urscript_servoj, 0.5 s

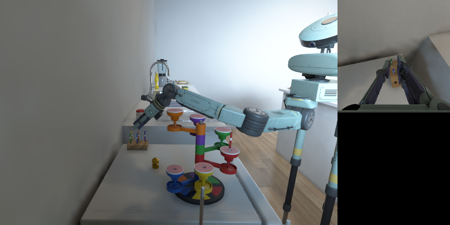R joints -38 94 76 70 105 62 -20, 1009 -9 977, 68 -18 -71, -25 -97 0, 17. Torso joints 603. Base. Camera 867 972 1292, -1 -97 -25, -100 1 0
servoj([-0.6640, 1.6456, 1.3189, 1.2282, 1.8354, 1.0863, -0.3439])
rq_move(219)
set_torso([0.603])
set_base([0.000, 0.000, 0.0000])

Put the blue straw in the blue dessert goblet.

servoj([-0.6808, 1.5708, 1.3477, 1.2631, 1.8909, 1.0359, -0.3511])
